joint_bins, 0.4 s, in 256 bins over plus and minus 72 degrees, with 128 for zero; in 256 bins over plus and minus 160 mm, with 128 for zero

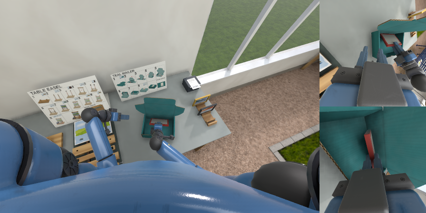R joints -55 -8 98 -42 -65 -24, 417 32 86, 73 0 -68, 68 -1 73, 11. L joints 30 -8 119 39 -103 -25, 416 249 179, 36 -50 -79, -22 -86 45, 30. Torso joints 778. Base. Camera 97 4 887, 50 3 -86, 7 -100 0

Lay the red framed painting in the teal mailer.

124 128 118 113 135 145 72 128 128 128 128 128 128 81 128 128 128 128
